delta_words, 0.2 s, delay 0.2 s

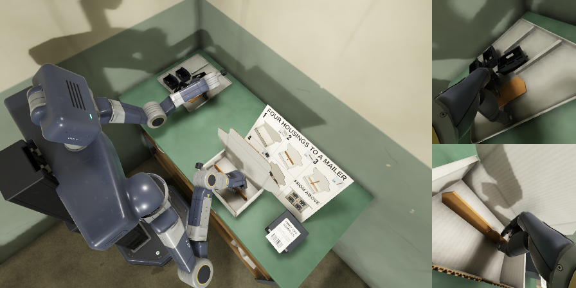R 113 1043 328, 27 93 -24, 77 -6 63, 6, tips 15 31 125, 15 62 126, 6 43 74, -10 40 66, -21 39 60. L -65 1082 868, 0 100 0, 66 0 -75, 33, tips 15 -14 110, 15 -80 110, 6 -44 74, -10 -40 66, -22 -39 59. Base. Camera 1906, 2 89 46, 100 -2 0

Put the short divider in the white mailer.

R right 0 tipaway 0 close 1t500500500i500500500m500500500r500500500l500500500 L left 1 down 3 near 1 tipaway 0 close 6t500496500i500505499m500500497r500500498l501500498 B500500500
